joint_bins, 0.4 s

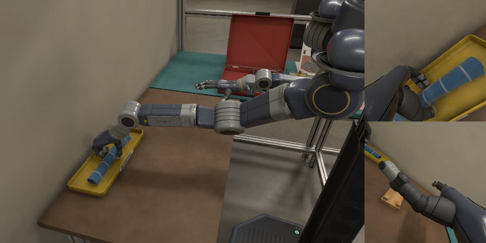R joints -45 -30 39 119 8 -30 12, 445 -219 922, 47 5 -88, 88 8 47, 96, tips 121 32 36, 26 139 101, 4 148 107, -17 141 102, -39 124 85. L joints -17 55 50 43 -32 -50 -12, 709 212 870, 0 0 -100, -99 -10 0, 45, tips 15 -17 124, 24 -77 125, 6 -77 125, -10 -40 64, -21 -40 58. Torso joints 640. Base. Camera 207 768 1508, 30 -76 -57, -93 -37 0

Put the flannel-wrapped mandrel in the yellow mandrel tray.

128 128 128 128 128 128 128 254 128 128 128 128 128 128 128 128 128 128 128 128 128 128 128 127 130 127 134 128 121 127 117 128 128 128 128 128 128 128 128 128 128 128 129 128 129 129 128 128 128 128
